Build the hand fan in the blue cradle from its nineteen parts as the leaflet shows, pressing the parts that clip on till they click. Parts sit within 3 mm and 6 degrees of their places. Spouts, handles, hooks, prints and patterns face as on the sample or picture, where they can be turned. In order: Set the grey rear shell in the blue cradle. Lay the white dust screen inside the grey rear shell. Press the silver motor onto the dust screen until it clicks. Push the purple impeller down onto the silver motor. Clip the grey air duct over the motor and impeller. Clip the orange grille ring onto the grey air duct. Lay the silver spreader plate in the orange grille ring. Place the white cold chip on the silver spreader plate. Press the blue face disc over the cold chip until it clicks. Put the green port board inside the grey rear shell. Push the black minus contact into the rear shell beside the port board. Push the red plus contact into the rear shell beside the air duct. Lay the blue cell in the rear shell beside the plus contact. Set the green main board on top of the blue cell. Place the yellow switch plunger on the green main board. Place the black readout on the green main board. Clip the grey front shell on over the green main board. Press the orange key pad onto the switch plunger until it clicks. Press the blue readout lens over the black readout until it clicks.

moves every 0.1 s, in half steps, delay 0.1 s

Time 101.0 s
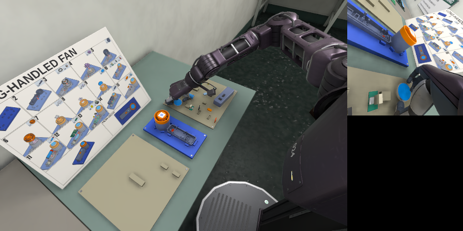C552 R501638375491598518405497469027t513512591i513567592m505537562r491534555l482533550e586576397

Rt501505500i501495500
hold
Ri500495500
Rt500502500i500495500
Ri500495500
Ri500499500
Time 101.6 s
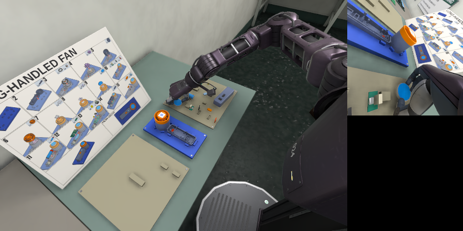C552 R501638375491598518405497469019t514517591i514559592m505537562r491534555l482533550e586576397

Ri501498499
Rt500503499i501496498m500500498r500500498l500500498
Rt500504499i501494498m500500497
Rt501505499i501493498r500500497l501500498
Rt501506498m500500497l501500498
